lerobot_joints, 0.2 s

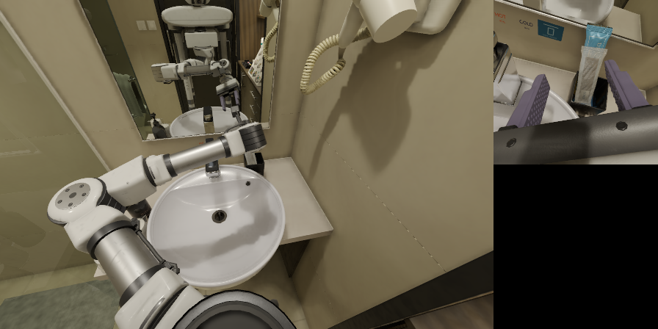R joints -49 93 82 123 138 81 73, 819 -80 272, 84 2 -55, 30 -86 41, 64. Torso joints 651. Base. Camera 253 -13 649, 74 -12 -67, -16 -99 0
{"j1.pos": -49.2, "j2.pos": 93.4, "j3.pos": 81.6, "j4.pos": 122.8, "j5.pos": 137.7, "j6.pos": 81.1, "j7.pos": 72.5, "grip.pos": 58, "t1.pos": 650.8, "forward.pos": 0.0, "left.pos": 0.0, "turn_left.pos": 0.0}

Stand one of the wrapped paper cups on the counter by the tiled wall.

{"j1.pos": -51.4, "j2.pos": 94.0, "j3.pos": 73.2, "j4.pos": 124.6, "j5.pos": 129.7, "j6.pos": 90.5, "j7.pos": 62.9, "grip.pos": 58, "t1.pos": 650.5, "forward.pos": -0.1, "left.pos": 0.0, "turn_left.pos": 0.0}
